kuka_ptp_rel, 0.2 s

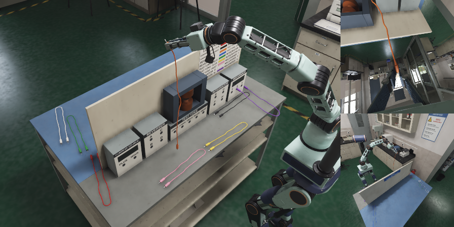R joints -82 34 -65 45 8 60 27, 555 466 1496, 85 19 -50, -22 98 1, 11. Torso joints 399. Base. Camera -187 1125 2096, 53 -47 -70, -66 -75 0

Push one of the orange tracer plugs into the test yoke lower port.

PTP_REL {A1 -0.04, A2 -0.05, A3 -0.02, A4 0.07, A5 -0.02, A6 -0.03, A7 -0.01}
GRIP(0.0)
SET_base({forward 0.0, left 17.9, turn_left 0.00})
